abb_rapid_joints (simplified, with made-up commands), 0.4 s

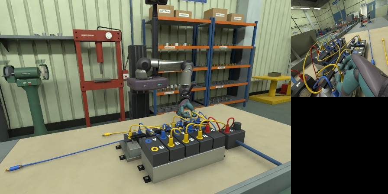R joints -75 94 -64 109 16 -3 149, 604 50 905, 83 9 -56, 16 -98 9, 8, tips 18 31 106, 18 64 107, 6 43 73, -10 40 65, -22 40 58. Torso joints 743. Base. Camera 1193 -436 1212, -90 35 -25, 37 93 -3
MoveAbsJ [-74.8,93.6,-63.9,109.4,16.0,-3.3,149.4], v10, fine, tool0;
g_MoveTo 7.7;
Set_thumb [17.9,30.9,105.9];
Set_index [18.0,63.8,107.4];
Set_middle [6.4,43.2,73.4];
Set_ring [-10.0,40.3,65.2];
Set_little [-21.9,39.6,58.1];
Set_torso [742.7];
Set_base [0.0,0.0,0.0];

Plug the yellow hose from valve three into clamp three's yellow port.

MoveAbsJ [-74.8,93.8,-63.8,109.4,16.2,-3.4,149.5], v10, fine, tool0;
g_MoveTo 0.3;
Set_thumb [17.0,34.8,105.9];
Set_index [18.0,57.6,107.5];
Set_middle [6.4,43.3,73.6];
Set_ring [-10.0,40.1,66.3];
Set_little [-21.4,39.0,59.9];
Set_base [0.0,-0.1,0.0];
